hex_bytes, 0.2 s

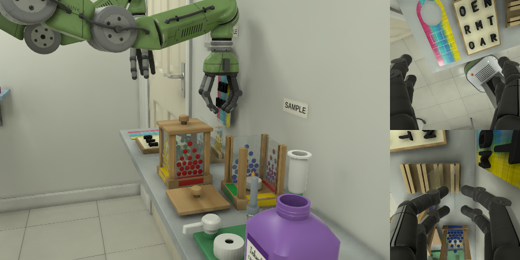R 71 186 963, 0 100 -1, 97 0 23, 18, tips 18 -17 146, 18 17 146, -18 17 146, -18 -17 146. L -164 115 1167, 10 99 -2, -3 -1 -100, 126, tips 18 74 147, 18 -74 147, -18 -74 147, -18 74 147. Camera 333, 0 25 97, 100 -1 0

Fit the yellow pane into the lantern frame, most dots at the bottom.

82180481F800800800DC5800800800800800800800800800800800800801801800800800800000800800800800800800800800800800800800
